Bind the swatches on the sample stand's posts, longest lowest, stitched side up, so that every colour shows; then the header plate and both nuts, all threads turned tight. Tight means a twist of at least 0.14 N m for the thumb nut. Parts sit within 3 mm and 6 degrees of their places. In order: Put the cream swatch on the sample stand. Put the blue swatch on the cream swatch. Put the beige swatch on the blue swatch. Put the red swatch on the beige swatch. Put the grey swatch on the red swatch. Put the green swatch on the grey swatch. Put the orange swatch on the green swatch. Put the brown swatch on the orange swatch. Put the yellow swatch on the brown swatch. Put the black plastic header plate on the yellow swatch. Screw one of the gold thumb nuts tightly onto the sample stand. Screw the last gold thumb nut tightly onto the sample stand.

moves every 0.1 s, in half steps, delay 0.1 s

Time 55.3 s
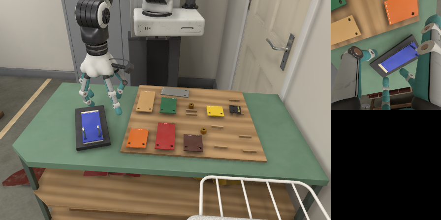C535 R456606422500600501403500475074t500455647i612464630m527537646r474536647l387463629e476491503

R587508586500530500500
R583518581500532500500
R569526570500528500500
R552530555499522499500
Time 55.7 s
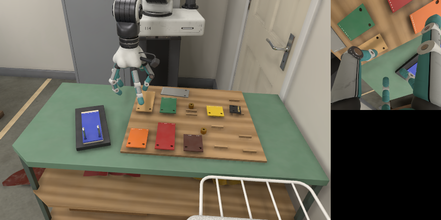C535 R475609440500600501400500497074t500455647i612464630m527537646r474536647l387463629e485480515

R534526536499514499500
R518516522500508500500
R507506510501504499500
hold
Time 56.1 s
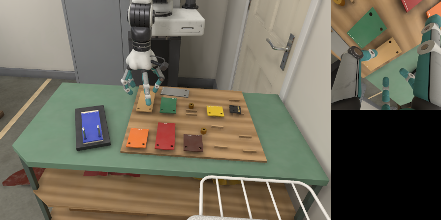C535 R482614447499600500400499507074t500455647i612464630m527537646r474536647l387463629e488478517

hold
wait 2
R499500501
hold
hold
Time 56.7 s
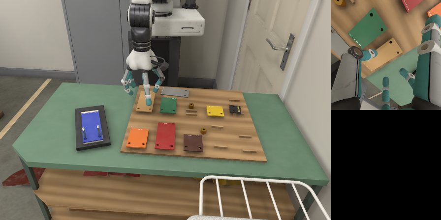C535 R482615447500600500400500507074t500455647i612464630m527537646r474536647l387463629e488478517

hold
R500512503
R504528504
R507542504
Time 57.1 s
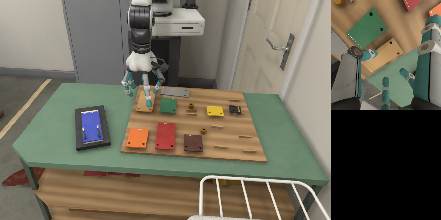C535 R482617447500600500400500507074t500455647i612464630m527537646r474536647l387463629e488479516

R507548504
R504540504
R500524503
hold
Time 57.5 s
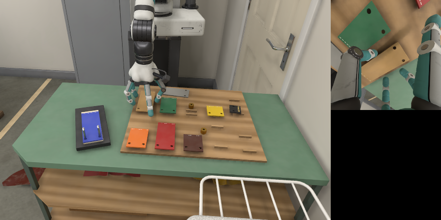C535 R484626447500600501400500507074t500455647i612464630m527537646r474536647l387463629e488483511

R499500501
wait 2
Rt500504500i501500499m498498500r502497500
Rt500507500m496495500r504494500
Rt500510500m494492500r506492500
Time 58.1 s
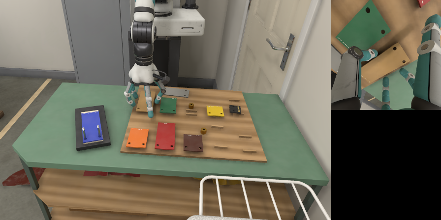C535 R484627447500600500400500507073t500456647i612464630m526536646r474536647l387463629e488484510

Rt500510500i502499498m494491500r507491500
Rt500511500m493491500r507491500
Rt500501499m500499500r501498499
Rt500504498i500500499m499497499r502496498l502500502
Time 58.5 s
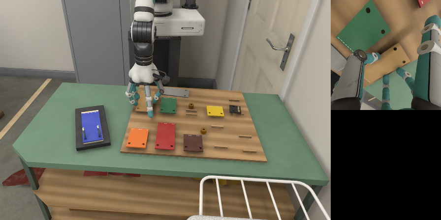C535 R484626447500600500400500507053t500466647i611464631m520529647r480528648l387463629e488484510

Rt500506497i497501503m498496498r503494497l505501504
R499490501i494502505m497495498l506502505
R499472501t500508497i494502505r504493497l506502505
R490442493i494502505l506502505
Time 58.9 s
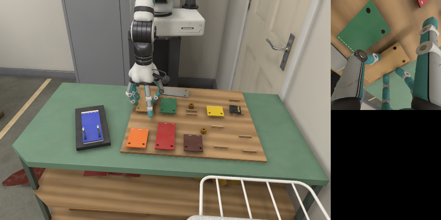C535 R484626447500600500400500507050t500467646i608465634m519527646r481527647l391464632e488483510

R476412478i494502505m497495498l506502505
R456410456500498500500l506502504
R435432432500496500500l506502504
R420460416500490500500l506502504
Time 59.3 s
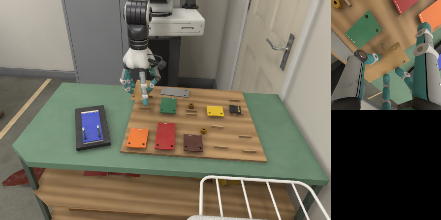C535 R479610442500600500400500507050t500467646i601467639m518527646r482527646l398467638e487478517

R414484410500480500500l507502504
R412500410500474500500l507502504
R412506410500470500500
R420512419499470501500l505502502
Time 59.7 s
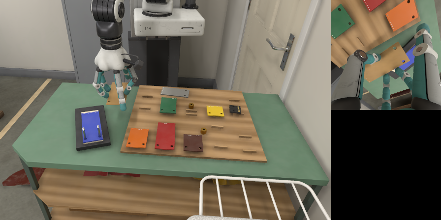C535 R460605422501600501400501493049t500467646i600468640m518527646r482527646l406469643e479488506

R435518432499476501500
R453520451499482501500
R471516470497488500500
R485508487497494500500
